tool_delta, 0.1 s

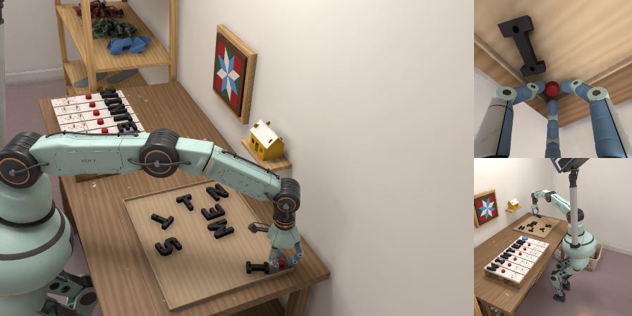R 233 1049 960, 9 100 0, 65 -6 76, 32, tips 0 -24 146, 20 12 146, -21 12 146. Base. Camera 1077, 6 58 81, 100 -9 0

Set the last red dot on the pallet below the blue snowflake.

R505497502t500500500i500500500m500500500 B500500500
